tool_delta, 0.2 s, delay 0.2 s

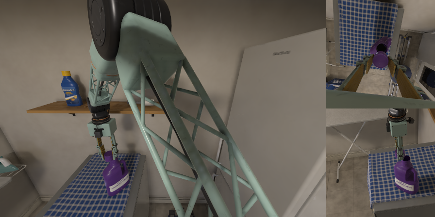R -339 509 543, 0 100 0, 100 0 -2, 57. Camera 850, 0 34 94, 100 0 0

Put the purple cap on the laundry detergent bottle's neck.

R529500508500500500490
